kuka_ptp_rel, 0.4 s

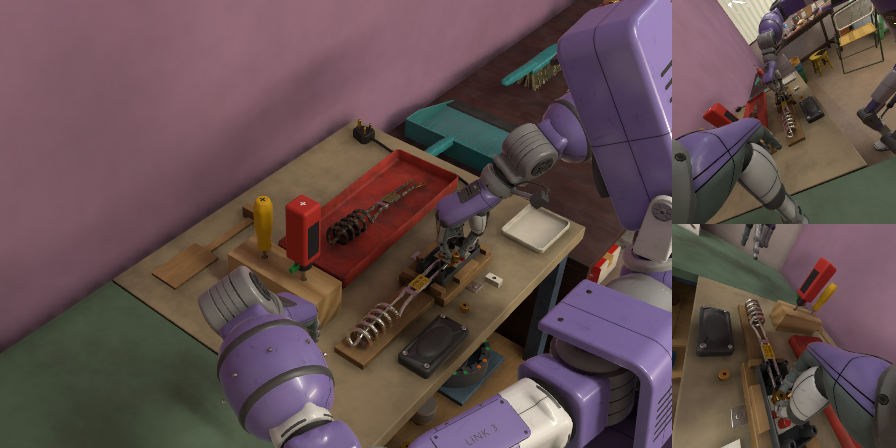R joints 132 56 -111 126 72 -43 28, 456 -94 904, 0 0 -100, 64 77 0, 3, tips 13 35 124, 16 60 125, 6 45 62, -10 43 55. L joints 111 82 -71 102 122 -78 -58, 435 324 984, 1 0 -100, -23 97 0, 66, tips 15 8 124, 16 -102 125, 6 -43 74, -10 -40 66. Torso joints 373. Base. Camera -154 909 1926, 51 -57 -64, -74 -68 2

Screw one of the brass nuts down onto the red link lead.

R: PTP_REL {A1 -2.07, A2 0.04, A3 2.32, A4 1.23, A5 -4.71, A6 -3.10, A7 7.58}
R: GRIP(0.5)
R: SET_thumb({thumb_x 0.6, thumb_y -0.3, thumb_z 0.3})
R: SET_index({index_x 0.3, index_y 0.0, index_z 0.0})
L: PTP_REL {A1 -0.33, A2 -0.03, A3 0.32, A4 -0.04, A5 -0.04, A6 -0.03, A7 -0.01}
L: GRIP(65.7)
